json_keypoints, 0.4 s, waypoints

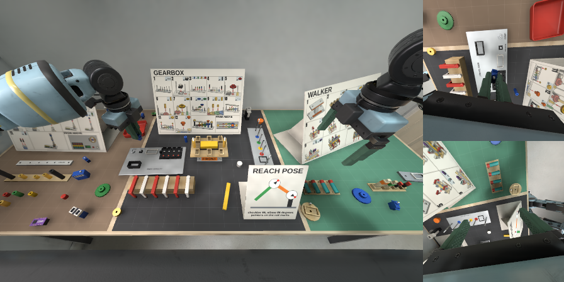R 435 -330 1021, 0 0 -100, -100 -1 0, 110. L 549 275 934, 0 0 -100, 96 -27 0, 11. Base. Head 0 49. Camera 192 0 1308, 66 0 -76, 0 -100 0
{"right": {"points": [434.6, -329.7, 1141.3, 500.2, -329.6, 1021.7, 370.2, -330.7, 1021.0]}, "left": {"points": [549.1, 274.4, 1053.7, 564.1, 270.6, 933.6, 534.1, 279.1, 933.7]}, "base": [0.0, 0.0, 0.000], "head": [-0.002, 0.856]}

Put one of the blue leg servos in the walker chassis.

{"right": {"points": [433.9, -329.1, 1141.5, 499.9, -328.7, 1022.1, 369.9, -330.0, 1021.0]}, "left": {"points": [569.1, 175.3, 1063.7, 575.6, 167.2, 943.7, 562.4, 182.3, 943.6]}, "base": [0.1, -0.3, 0.000]}
